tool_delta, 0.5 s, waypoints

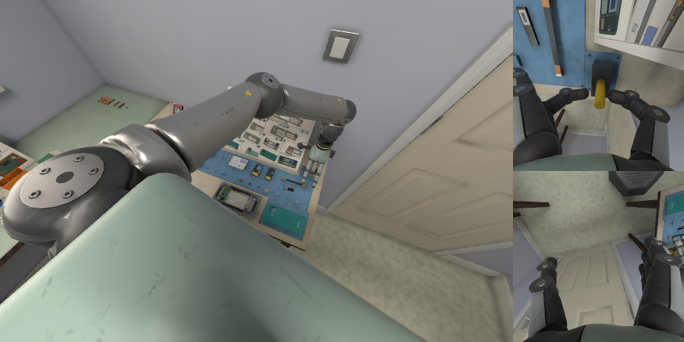R 519 288 0, 0 100 0, -84 0 55, 126, tips 0 -75 145, 23 74 147, 0 74 147, -23 74 147. L 257 662 429, -1 100 -5, 39 5 92, 26, tips 0 23 129, 23 -100 131, 0 -21 131, -23 -102 130. Base. Head 33 58. Camera 1502, 0 85 53, 100 0 0

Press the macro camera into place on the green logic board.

R500500500500500500500 L500498476500500500499t500498500i500497498m500502500r500500500 B500500500 E499500
